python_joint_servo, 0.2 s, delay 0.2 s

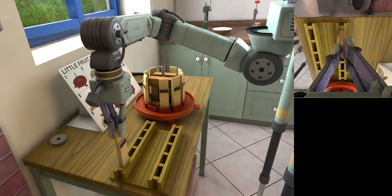R joints 10 109 -82 101 -70 94 3, 584 333 939, 0 0 -100, 100 -1 0, 7. Torso joints 607. Base. Camera 329 721 1259, 35 -82 -46, -93 -36 -7
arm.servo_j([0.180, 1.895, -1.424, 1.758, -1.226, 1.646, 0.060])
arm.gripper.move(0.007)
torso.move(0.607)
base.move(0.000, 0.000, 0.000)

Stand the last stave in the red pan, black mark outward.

arm.servo_j([0.228, 1.981, -1.345, 1.718, -1.129, 1.713, 0.163])
arm.gripper.move(0.000)
